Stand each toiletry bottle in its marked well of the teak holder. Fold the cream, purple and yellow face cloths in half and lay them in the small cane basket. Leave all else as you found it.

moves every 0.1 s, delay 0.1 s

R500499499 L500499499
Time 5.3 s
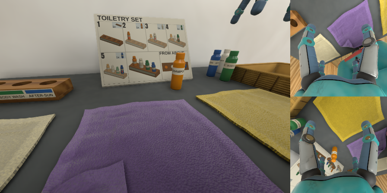C528 R568487315501600500409501458126t500427623i572500623m500572623r428500623e633443284 L486475294500600501591499541126t500573623i573500623m500427623r427500623e422434260 E475528

hold
R500500500e500496500 L500500499e499498501
Re501491499 Le499495501
Re501488500 Le499493501
Re502487501 Le498492501
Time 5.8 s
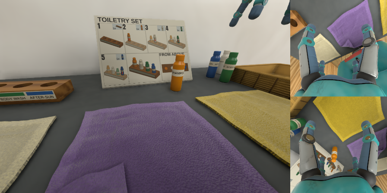C528 R568490315501600500409501458126t500427623i572500623m500572623r428500623e633443284 L486477294500600500591499541126t500573623i573500623m500427623r427500623e422435260 E475528

Re502487501 Le498491501
R500499500e501488501 Le499491501
Re501490502 Le499492501
R501498500e501492501 L501498500e499493501
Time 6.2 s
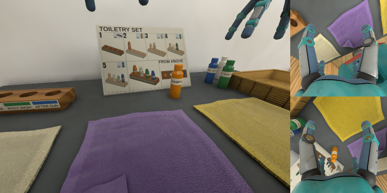C528 R568498315501600500409500458126t500427623i572500623m500572623r428500623e633445285 L486485294500600500591499541126t500573623i573500623m500427623r427500623e421439261 E475528

Re501494501 L500498499e500495500
hold
hold
hold
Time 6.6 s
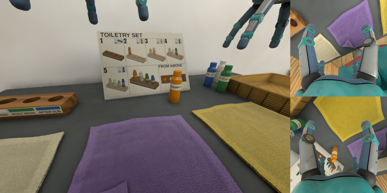C528 R568501315501600500409500458126t500427623i572500623m500572623r428500623e634447285 L486489294500600500591499541126t500573623i573500623m500427623r427500623e421441261 E475528

hold
R491501505500503500500t500504500i496500500m500496500r504500500e497525521 L496499496500496500500
R481505511500506500500t500512500i488500500m500488500r512500500e490548541 L491501492500492500500
R470510519500509500500e477554551 L485504489500488500500
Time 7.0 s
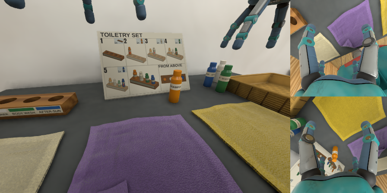C528 R564502318500600500408500461122t500432624i568500624m500568624r432500624e632457294 L484489292500600500589499547126t500573623i573500623m500427623r427500623e418440260 E475528

R462512523500512500500t500510499i490500499m500490499r510500499e464545551 L481504485500485500500
R456512524500513500500t500507499i490500499m500490499r510500499e458527545 L479504482500483500500
R455512525500513500500t500506500i489500500m500489500r511500500e459511536 L479505482500483500500
R457512525500513501500t500505500i488500500m500488500r512500500e460507529 L479505483500483500500
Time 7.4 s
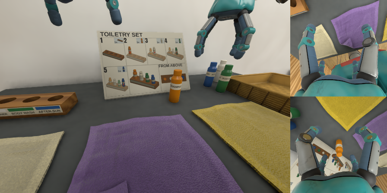C528 R546508328501600500402501479097t500444623i554500623m500554623r446500623e615470313 L475491286500600501575499566126t500573623i573500623m500427623r427500623e409439256 E475528

R461511523500512501500t500505500i487500500m500488500r512500500 L479505483500482500500
R469509518501509500500t500507500i494500500m500494500r506500500e470507517 L479504482500482500500
R479506512501506500500t500508500i495500500m500495500r505500500e480499510 L479505482499482500500
R490501505t500509500i497500500m500496500r504500500e491495504 L478505482499482500500
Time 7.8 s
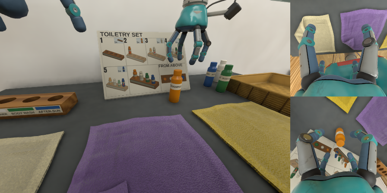C528 R532513336501600500400501493080t500451623i544500623m500544623r456500623e602473321 L466494278501600501554499584126t500573623i573500623m500427623r427500623e399439249 E475528

R497499501500501501500t500498500i498500500m500498500r502500500 L479505482500483501500
Rt500508499i483500497m500483497r517500497 L479505482500483501500
Rt500503500i499500500m500499500r501500500 L479504483500482500500
Rt500513498i486500497m500486497r514500497 L478504483500482500500
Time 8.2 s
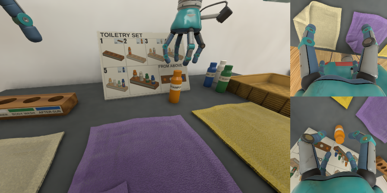C528 R531513337500600500400500494063t500458623i534500622m500534622r466500622e601472321 L456497271500600501530499596126t500573623i573500623m500427623r427500623e390439241 E475528

Rt500501500i506500501m500506501r494500501 L479505482500483500500
L479505482499483500500
L479505483499483500500
L479505483500482500500
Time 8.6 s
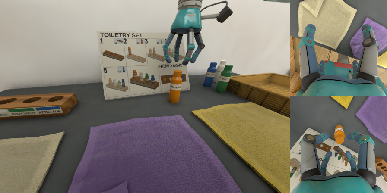C528 R531513337500600500400500494064t500460623i538500623m500538623r462500623e601472321 L448500265500600500507500600126t500573623i573500623m500427623r427500623e384439233 E475528

Ri502500500 L479505482500482501500
Rm500501500r499500500 L479504482500483501500
L479504483500483500500
L479505483500483500500
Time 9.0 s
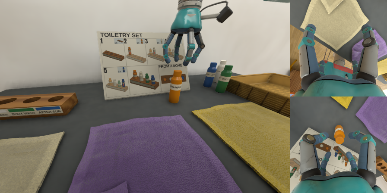C528 R531513337500600500400500494068t500459623i540500623m500540623r460500623e601472321 L437503256500600501477499597126t500573623i573500623m500427623r427500623e375440219 E475528

L481504484499484500500
L486503488499488500500
L491502492500492500500
L495500496
